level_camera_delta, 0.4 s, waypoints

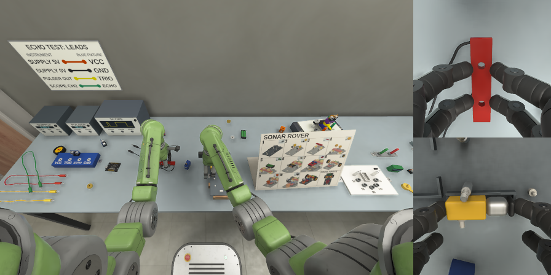R 13 739 388, -2 100 -1, 1 -1 -100, 59, tips 18 -39 146, 18 37 147, -18 50 147, -18 -50 147. L -209 725 407, 0 100 0, 1 0 -100, 15, tips 18 14 146, 18 -17 146, -18 -16 146, -18 16 146. Base. Head 0 52. Camera 1598, 0 79 62, 100 0 0

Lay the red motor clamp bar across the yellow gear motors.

R499505498501500499485t500509499i500488498m500500499r500500499 L500500500500500500485t500493498i500510497m500509497r500492497 B500500500
